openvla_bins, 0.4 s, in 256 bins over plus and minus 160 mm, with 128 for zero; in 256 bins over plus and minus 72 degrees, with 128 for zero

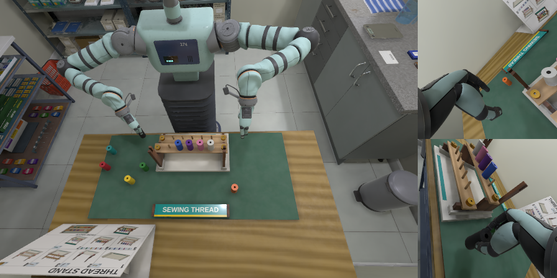R -346 -39 945, 5 47 88, 58 70 -41, 13, tips 13 21 104, 13 56 105, 6 37 53. L 130 -33 745, 5 47 88, 1 -88 47, 25, tips 13 -13 104, 12 -66 105, 5 -36 62. Base. Camera 913, -5 -48 -88

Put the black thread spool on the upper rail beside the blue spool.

180 129 80 129 137 144 0 128 128 128 128 128 128 128 128 128 128 128 128 128 128 128 80 128 128 128 128 128 128 128 128 128 128 128 128
